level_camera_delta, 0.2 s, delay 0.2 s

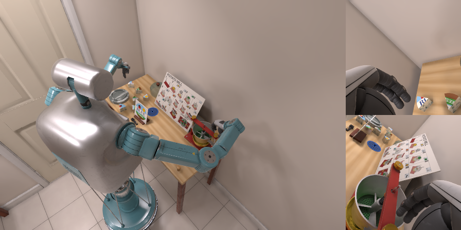R 277 981 712, -1 100 3, -35 -3 94, 43, tips 15 18 124, 24 76 125, 6 76 125. L -364 940 1248, -2 100 2, -9 1 -100, 41, tips 15 -19 125, 24 -75 125, 7 -75 126. Base. Camera 1211, 0 75 66, 100 0 0

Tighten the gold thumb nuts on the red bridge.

R500517499500500500501t500500500i500500500m500499500 L500500500500500500499t500500500i500500500m500500500 B500500500
